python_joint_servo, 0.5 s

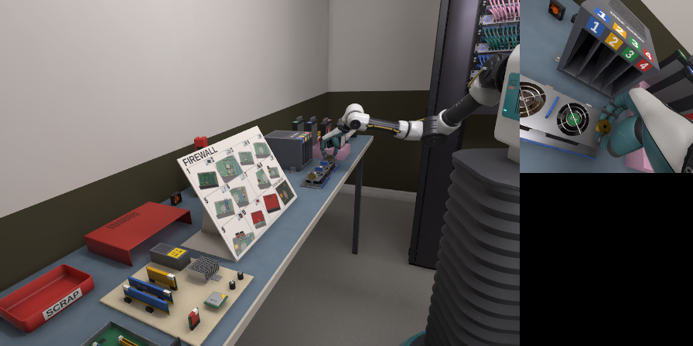R joints 14 45 90 27 -70 28, 490 -534 52, -1 0 -100, 89 -46 -1, 18, tips 17 30 124, 24 63 125, 6 63 124, -9 41 57, -21 40 52. Torso joints 395. Base. Camera 563 857 479, 18 -92 -34, -98 -16 -6
arm.servo_j([0.243, 0.780, 1.564, 0.476, -1.227, 0.492])
arm.gripper.move(0.018)
arm.move_thumb(0.017, 0.030, 0.124)
arm.move_index(0.024, 0.063, 0.125)
arm.move_middle(0.006, 0.063, 0.124)
arm.move_ring(-0.009, 0.041, 0.057)
arm.move_little(-0.021, 0.040, 0.052)
torso.move(0.395)
base.move(0.000, 0.000, 0.000)

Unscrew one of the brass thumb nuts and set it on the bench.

arm.servo_j([0.357, 0.913, 1.346, 1.167, -1.205, -0.519])
arm.gripper.move(0.003)
arm.move_thumb(0.015, 0.037, 0.122)
arm.move_index(0.023, 0.059, 0.125)
arm.move_middle(0.006, 0.060, 0.124)
arm.move_ring(-0.010, 0.042, 0.056)
arm.move_little(-0.021, 0.042, 0.051)
